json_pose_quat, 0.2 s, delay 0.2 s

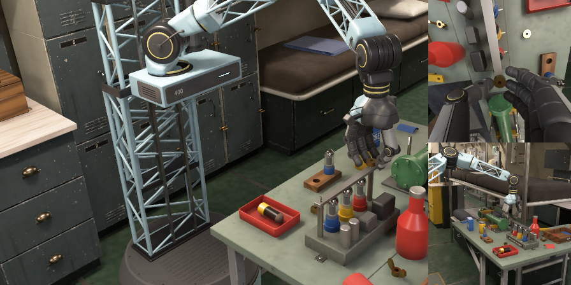R 855 47 166, 1 1 -100, -98 18 -1, 22, tips 0 -24 176, 30 20 178, 0 22 178, -30 20 178. Camera 1499 -962 826, -70 55 -45, 65 76 -9
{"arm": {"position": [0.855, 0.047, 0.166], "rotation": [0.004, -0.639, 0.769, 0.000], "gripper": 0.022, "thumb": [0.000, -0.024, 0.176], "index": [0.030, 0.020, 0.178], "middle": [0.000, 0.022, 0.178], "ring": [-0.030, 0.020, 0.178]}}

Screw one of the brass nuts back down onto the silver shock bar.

{"arm": {"position": [0.854, 0.044, 0.166], "rotation": [0.004, -0.580, 0.814, 0.000], "gripper": 0.006, "thumb": [0.000, -0.016, 0.174], "index": [0.030, 0.018, 0.177], "middle": [0.000, 0.018, 0.177], "ring": [-0.030, 0.018, 0.177]}}
